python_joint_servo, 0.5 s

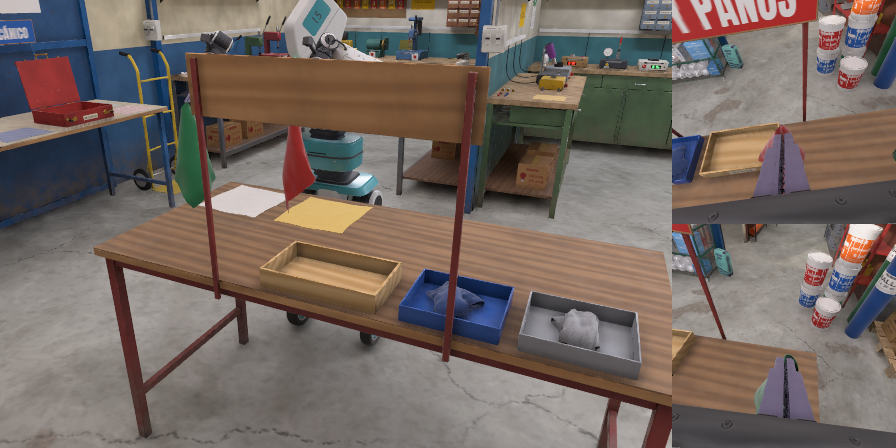R joints 113 41 -73 93 71 -90 49, 611 -212 1223, 75 1 -66, 1 -100 0, 3. L joints 118 38 -80 93 74 -88 54, 608 187 1224, 75 0 -66, 0 -100 0, 3. Torso joints 312. Base. Camera 1968 961 1523, -83 -40 -39, -43 90 0
right.servo_j([1.974, 0.708, -1.277, 1.617, 1.243, -1.576, 0.853])
right.gripper.move(0.003)
left.servo_j([2.063, 0.664, -1.398, 1.617, 1.290, -1.531, 0.934])
left.gripper.move(0.003)
torso.move(0.312)
base.move(0.000, 0.000, 0.000)

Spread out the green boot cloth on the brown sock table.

right.servo_j([2.001, 0.703, -1.258, 1.631, 1.252, -1.606, 0.867])
right.gripper.move(0.005)
left.servo_j([2.087, 0.683, -1.376, 1.634, 1.304, -1.556, 0.927])
left.gripper.move(0.005)
